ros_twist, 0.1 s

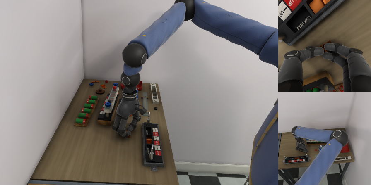R 661 16 4, 0 -1 -100, 18 98 0, 0, tips 0 -13 157, 15 8 159, -15 6 159. Base. Camera 265 726 611, 40 -80 -45, -87 -48 8

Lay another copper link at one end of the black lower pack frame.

twist: {linear: {x: 0.000, y: 0.000, z: 0.000}, angular: {x: 0.00, y: 0.00, z: 0.00}}
gripper: {position: 0.000}
thumb: {thumb_x: 0.000, thumb_y: 0.000, thumb_z: 0.000}
index: {index_x: 0.000, index_y: -0.016, index_z: 0.003}
middle: {middle_x: 0.000, middle_y: -0.012, middle_z: 0.003}
cmd_vel: {linear: {x: 0.000, y: 0.000}, angular: {z: 0.00}}
